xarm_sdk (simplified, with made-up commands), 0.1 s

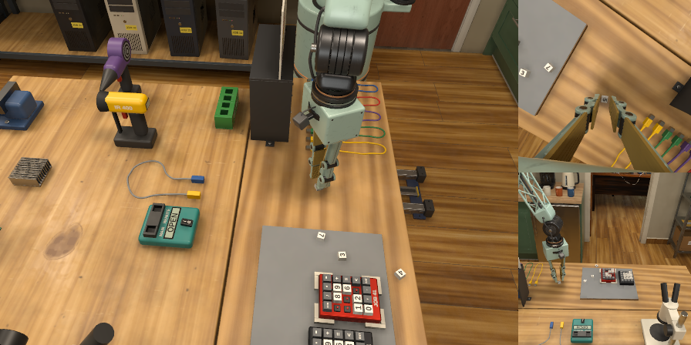R 743 -63 48, 0 0 -100, -90 -43 0, 24. Base. Camera 1409 -147 790, -66 -6 -75, -10 100 0
arm.set_servo_cartesian([743.0, -62.6, 48.1, -179.8, 0.1, -64.8])
arm.set_gripper_position(118)
base.move(0.0, 0.0, 0.0)

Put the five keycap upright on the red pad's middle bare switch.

arm.set_servo_cartesian([741.9, -61.7, 37.1, -179.7, 0.0, -64.8])
base.move(0.0, -0.2, 0.0)
